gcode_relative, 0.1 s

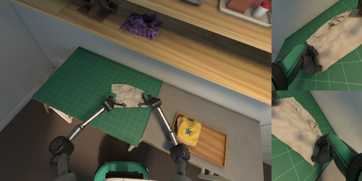R 665 -129 15, 1 0 -100, 97 24 1, 41, tips 15 19 124, 22 76 126, 4 74 126, -13 75 122, -28 77 109. L 639 122 15, 2 -1 -100, -100 2 -2, 40, tips 15 -19 124, 21 -74 125, 4 -74 126, -13 -75 121, -27 -76 110. Base. Camera 209 53 1007, 48 -9 -87, 2 -99 12

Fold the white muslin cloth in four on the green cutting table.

T1 G91 G1 X0.0 Y0.0 Z0.0 A0.0 B0.0 C0.0 S39.8
T1 M100 (thumb) 0.8 1.4 -0.1
T1 M100 (index) 0.2 -1.9 0.0
T1 M100 (middle) 0.1 -1.3 0.1
T2 G91 G1 X0.0 Y0.0 Z0.0 A0.0 B0.0 C0.0 S40.8
T2 M100 (thumb) -0.2 -1.7 -0.5
T2 M100 (index) 0.0 1.1 0.0
T2 M100 (middle) -0.1 1.1 -0.4
T2 M100 (ring) 0.0 1.0 0.0
